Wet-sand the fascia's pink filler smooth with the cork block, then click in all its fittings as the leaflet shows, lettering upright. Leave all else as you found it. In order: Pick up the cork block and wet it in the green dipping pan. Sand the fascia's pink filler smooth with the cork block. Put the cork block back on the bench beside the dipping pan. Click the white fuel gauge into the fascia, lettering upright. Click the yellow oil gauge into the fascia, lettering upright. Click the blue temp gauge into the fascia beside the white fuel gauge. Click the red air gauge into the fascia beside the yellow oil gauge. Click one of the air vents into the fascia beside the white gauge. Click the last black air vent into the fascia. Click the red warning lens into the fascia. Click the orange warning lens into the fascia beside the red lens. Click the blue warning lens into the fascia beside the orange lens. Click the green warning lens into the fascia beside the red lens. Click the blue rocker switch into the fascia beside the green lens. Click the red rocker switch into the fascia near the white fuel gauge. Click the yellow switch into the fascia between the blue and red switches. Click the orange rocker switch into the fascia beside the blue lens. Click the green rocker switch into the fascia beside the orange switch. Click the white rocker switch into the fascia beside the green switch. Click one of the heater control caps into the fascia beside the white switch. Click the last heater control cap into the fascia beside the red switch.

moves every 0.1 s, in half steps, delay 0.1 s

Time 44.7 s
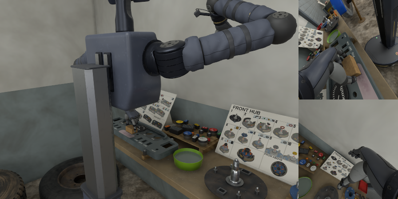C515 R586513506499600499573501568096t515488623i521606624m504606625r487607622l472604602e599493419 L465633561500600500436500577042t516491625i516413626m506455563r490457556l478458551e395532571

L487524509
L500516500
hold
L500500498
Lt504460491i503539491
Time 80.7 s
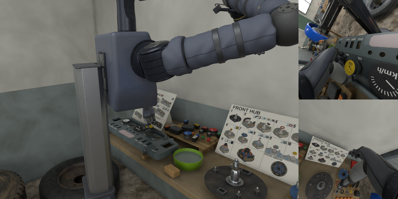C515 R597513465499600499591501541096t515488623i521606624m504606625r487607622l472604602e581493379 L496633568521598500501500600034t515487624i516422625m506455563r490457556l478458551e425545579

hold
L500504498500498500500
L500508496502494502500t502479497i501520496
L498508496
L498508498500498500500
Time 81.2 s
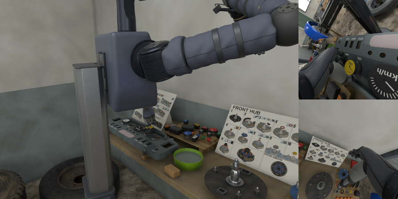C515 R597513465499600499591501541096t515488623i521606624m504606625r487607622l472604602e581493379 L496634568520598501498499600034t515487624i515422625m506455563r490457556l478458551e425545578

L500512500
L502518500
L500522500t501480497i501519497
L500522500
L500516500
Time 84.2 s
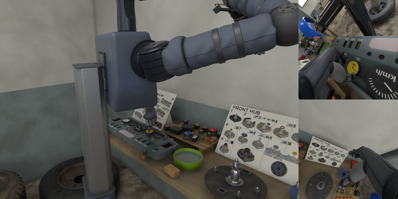C515 R597513465499600499591501541096t515488623i521606624m504606625r487607622l472604602e581493379 L496636568502600500498500600022t515480624i515427625m506457574r490460566l479461560e431551579

L502502500t500499500i500503500
L500506498500500502500
L498508500t501492498i501510498m500500498r500500499l500500499
L500514500t500499500i500501500m499500500r500500501
L500518500t501490498i501509498m500500499r500500499l500500499
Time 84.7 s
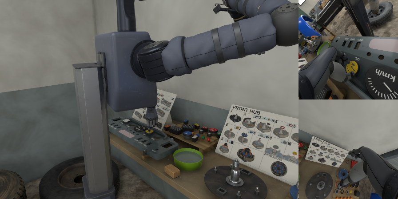C515 R597513465499600500591501541096t515488623i521606624m504606625r487607622l472604602e581493379 L496638568500600500498500600012t516473623i516435624m506457573r490460565l478461559e433553578

L500518500t499502501i499496501m500500501r500500501l501500500
L500524500t499503501i498495501
L500526500i498493502l500500501
L500528502t499504501
Li498491502
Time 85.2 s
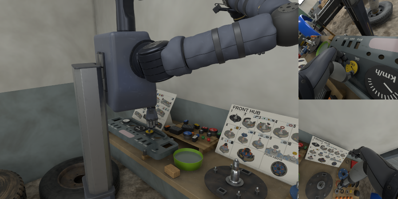C515 R596513464499600500591501541096t515488623i521606624m504606625r487607622l472604602e581493379 L496638568500600501498499600013t516474624i516436624m506457574r490460566l479461560e434554578

Li498490502
Lt499505501i498489502
Lt498505502i497488503
Lt498507502i497485503
L498512502t498518501i497474501
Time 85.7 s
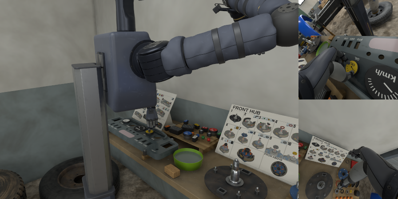C515 R596513464499600500591501541096t515488623i521606624m504606625r487607622l472604602e581493379 L496638568499600501499499600012t516473624i516436625m506457574r490460566l478461560e434554578

L500490500t498529499i498463498
L508460495i499461497
L518430495502498500500t501506499i501490498
L547440484502496500500t501496500i501509501
L586472475500492500500i501514502
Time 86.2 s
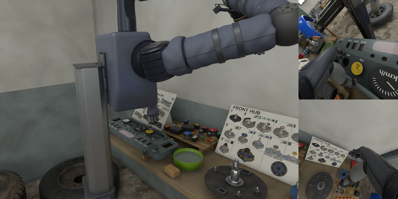C515 R597513465499600499591501541096t515488623i521606624m504606625r487607622l472604602e581493379 L501628567500600501497499600051t515497624i514404624m506457574r490460566l478461560e434550580

L612494473498490500500t501497500
L618500474500488500500i500504501
L618502474500488500500t500499500
L616500472500490498500
L612498471500490498500
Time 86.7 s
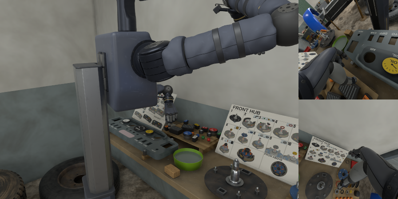C515 R597513465499600499591501541096t515488623i521606624m504606625r487607622l472604602e581493379 L533627559499600500487500599044t515494624i515413626m506457574r490460566l478461560e457566575

L608498471500488498500
L596504474500490498500
L579510479502492500500
L547516490
L518520497
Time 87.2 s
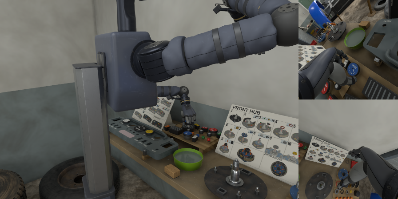C515 R597513465499600500591501541096t515488623i521606624m504606625r487607622l472604602e581493379 L555629552499600500479499598044t515493624i515413626m506457574r490460566l478461560e477571568

L502516500500500498500
hold
hold
hold
L500518498
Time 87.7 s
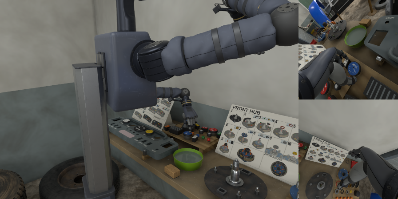C515 R597513465499600500591501541096t515488623i521606624m504606625r487607622l472604602e581493379 L556631552500600500479500598044t515493624i515413626m506457574r490460566l478461560e478572567

L500536498
L500538498
L500526500500500498500
L500514500
hold
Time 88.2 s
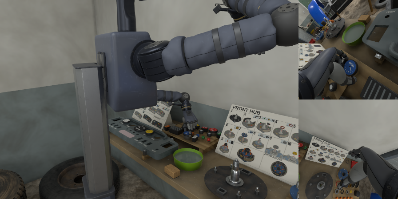C515 R597513465499600500591501541096t515488623i521606624m504606625r487607622l472604602e581493379 L556638552500600500479500598044t515493624i515413626m506457574r490460566l478461560e479574565

hold
Lt500495501i500503500
Li500510500
Lt500495500
Li500504500
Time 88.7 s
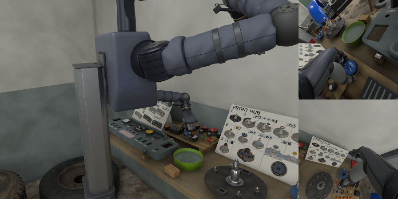C515 R597513465499600500591501541096t515488623i521606624m504606625r487607622l472604602e581493379 L556638552500600500479500598036t515489625i515420626m506457574r490460566l478461560e479574565

Li501504499r500500499
Lt501486499i502515498m500500498r500500497l501500498
Lt502475496i503525495m500500497
Lt502471495i503527494m500500497r500500497l501500497
Lt502469494i503529493m500500497r500500497
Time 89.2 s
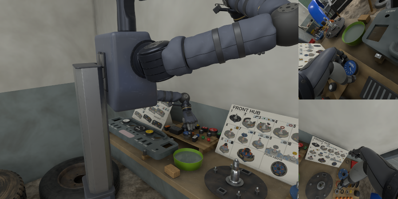C515 R597513465499600500591501541096t515488623i521606624m504606625r487607622l472604602e581493379 L556638552500600500479500598033t515488624i516422625m506457571r490460563l479461558e479574565

Lm500500497r500500497l501500497
Lt502471494i502528493m500500497r500500497
Lt502474495i502525494m500500497r500500497l500500498
Lt502476496i502523495m500500497l500500498
L500494500t501480497i502519496m500500497r500499497l500500498
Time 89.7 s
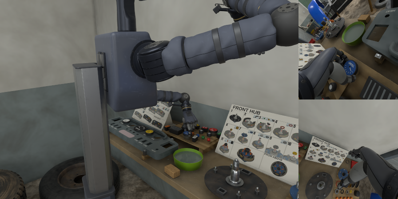C515 R597513465499600500591501541096t515488623i521606624m504606625r487607622l472604602e581493379 L556638552500600500479500598033t515488624i515422625m506457567r490460559l479460554e479574565

L500474500t501482498i502517497m500500497l500499498
L496452502t501484498i502516498m500499498
L479440512m500499498r499499499l500499499
L456440524500498500500m500499499l500499499
L425462540t500482498i502518497r500499499
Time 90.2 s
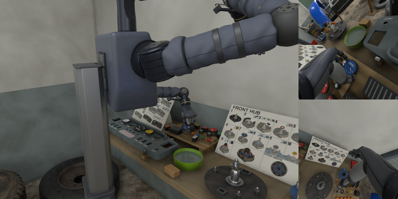C515 R597513465499600500591501541096t515488623i521606624m504606625r487607622l472604602e581493379 L551627555501600501479500598034t516488624i515422626m506455563r490459557l478459552e472570570

L402488554e409468536
L391500561
L389500564498498500500r499498499
L391500561
L393500561500498502500i502519497
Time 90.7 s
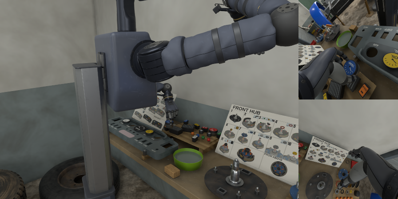C515 R597513465499600500591501541096t515488623i521606624m504606625r487607622l472604602e581493379 L523625571501600500477500597034t515488624i515422626m506455563r490457556l478459551e447560578

L393500561
L391500561
L391500561500498500500
L391500561
L391498561
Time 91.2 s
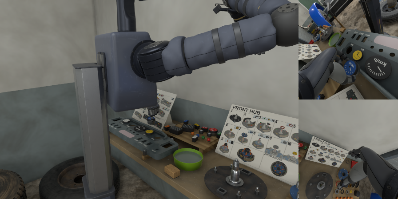C515 R597513465499600500591501541096t515488623i521606624m504606625r487607622l472604602e581493379 L494625589501600500476500597034t515488624i515422626m506455563r490457555l478459551e429542582

L393498559
L396500557500498502500
L404504552e490464505
L427520540e496500498
L454534526
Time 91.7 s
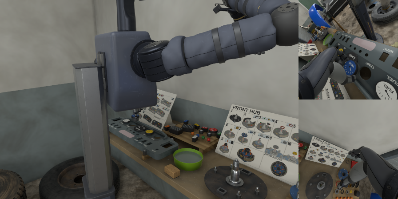C515 R597513465499600500591501541096t515488623i521606624m504606625r487607622l472604602e581493379 L468627604501600500475500597034t515488624i515422626m506455563r490457555l478459551e424532582

L479536512
L494528504
L500516498
Lt501483498i502517497
hold
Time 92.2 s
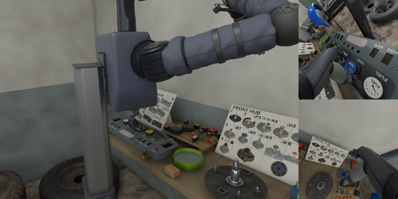C515 R597513465499600499591501541096t515488623i521606624m504606625r487607622l472604602e581493379 L465633605500600500475500597034t515488624i515422626m506455563r490457556l478459551e424539581

hold
L500504500500502500500t501481497i502518496
L502508500500504500500
L502510498498504500500
L502510498t502478497i502521496
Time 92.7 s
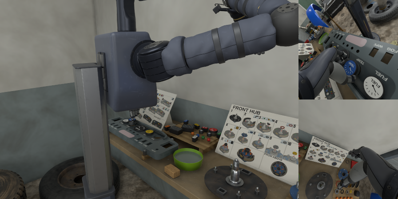C515 R597513465499600499591501541096t515488623i521606624m504606625r487607622l472604602e581493379 L465635605500600500477500597034t515488624i515422625m506455563r490457555l478459551e425541580

L500514500500500500500t502476496i502523495
L498520500
L500522498t501476496
L500520500t501477496
L500514500
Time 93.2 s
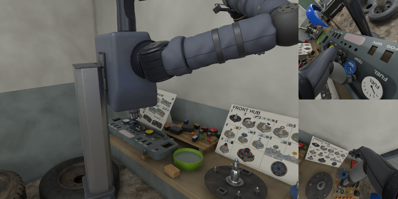C515 R597513465499600500591501541096t515488623i521606624m504606625r487607622l472604602e581493379 L465640605500600499477501597034t515488624i515422625m506455563r490457555l478459551e427547579

L500510500t501478497i503522496
hold
hold
Lt501479497i502521496
hold
